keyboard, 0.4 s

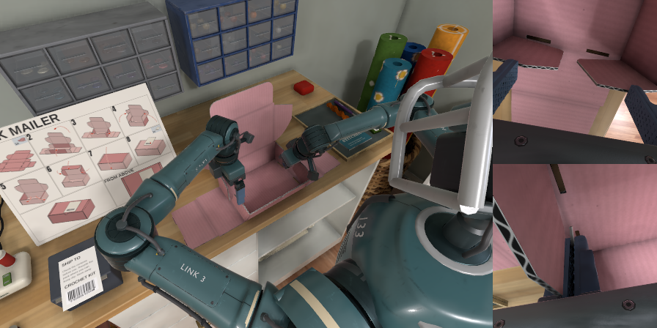R 116 667 617, -25 88 40, -85 0 -53, 2. L -69 604 473, 0 100 0, 54 0 -84, 108. Base. Camera 706, -3 73 68, 100 4 0

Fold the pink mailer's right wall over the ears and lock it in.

R> z24 L> a1 f5 s1
